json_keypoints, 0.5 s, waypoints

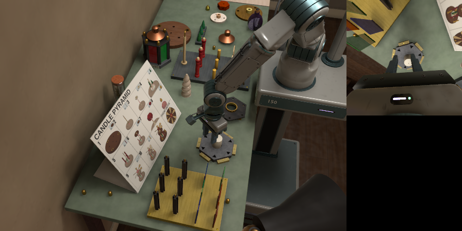R 373 -273 129, 0 0 -100, -66 -75 0, 35. Base. Camera 1154 -212 1145, -63 -16 -76, -24 97 0
{"arm": {"points": [372.5, -273.6, 248.9, 390.6, -252.8, 128.9, 354.4, -294.1, 128.9]}, "base": [0.0, 0.0, 0.000]}

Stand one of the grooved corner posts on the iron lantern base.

{"arm": {"points": [495.8, -338.8, 287.1, 509.0, -315.4, 166.9, 480.9, -362.5, 167.2]}}
